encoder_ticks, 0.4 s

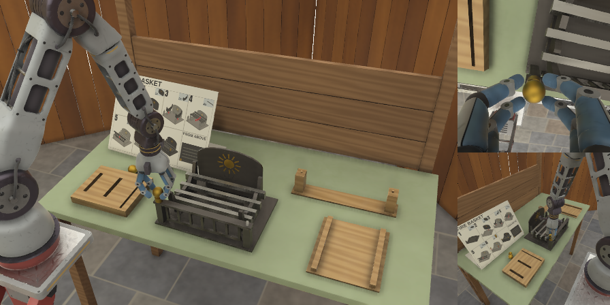R joints 27 29 134 0 17 51, 564 -176 133, 1 0 -100, 21 -98 0, 24, tips 18 -20 147, 18 20 147, -18 20 147, -18 -20 147. Torso joints 519. Base. Camera -332 -814 1057, 74 33 -59, 38 -92 -4
2355,2373,3578,2052,2237,2623,24,18,-20,147,18,20,147,-18,20,147,-18,-20,147,519,0,0,2048

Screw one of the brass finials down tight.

2355,2377,3578,2052,2234,2623,25,18,-20,147,18,20,147,-18,20,146,-18,-21,147,519,0,0,2048
